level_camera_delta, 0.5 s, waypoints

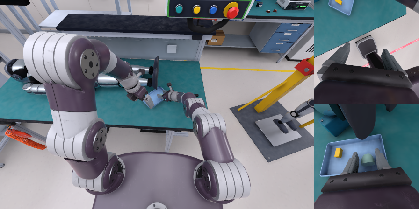R 34 841 662, -56 58 59, 73 0 69, 49. L -69 563 393, 27 96 5, 79 -19 -59, 94. Camera 876, 0 83 55, 100 0 0

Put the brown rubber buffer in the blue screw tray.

R575449477500501500507 L501500500500500500500
